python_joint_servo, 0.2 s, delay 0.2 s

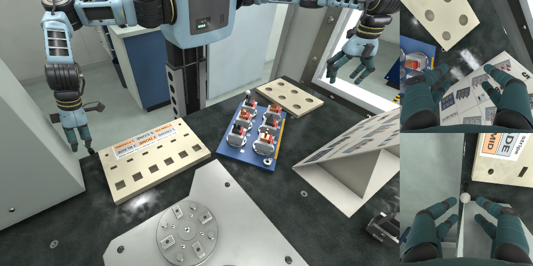R joints 84 122 -99 111 -107 71 169, 242 -622 84, 3 -26 -97, 100 9 1, 32, tips 18 -24 131, 19 24 131, -19 23 131, -19 -24 131. L joints 92 27 -83 59 -93 98 81, 600 200 200, 0 1 -100, 66 75 1, 60, tips 19 38 131, 19 -38 131, -19 -38 131, -19 38 131. Torso joints 731. Base. Camera 819 -531 548, -59 39 -71, 57 82 -2
right.servo_j([1.459, 2.124, -1.733, 1.944, -1.874, 1.242, 2.952])
right.gripper.move(0.032)
right.move_thumb(0.018, -0.024, 0.131)
right.move_index(0.019, 0.024, 0.131)
right.move_middle(-0.019, 0.023, 0.131)
right.move_ring(-0.019, -0.024, 0.131)
left.servo_j([1.608, 0.471, -1.449, 1.029, -1.620, 1.705, 1.409])
left.gripper.move(0.060)
left.move_thumb(0.019, 0.038, 0.131)
left.move_index(0.019, -0.038, 0.131)
left.move_middle(-0.019, -0.038, 0.131)
left.move_ring(-0.019, 0.038, 0.131)
torso.move(0.731)
base.move(0.000, 0.000, 0.000)

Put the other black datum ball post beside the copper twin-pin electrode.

right.servo_j([1.451, 2.117, -1.762, 1.935, -1.885, 1.207, 2.963])
right.move_thumb(0.018, -0.025, 0.131)
right.move_middle(-0.019, 0.024, 0.131)
left.gripper.move(0.059)
left.move_middle(-0.019, -0.039, 0.131)
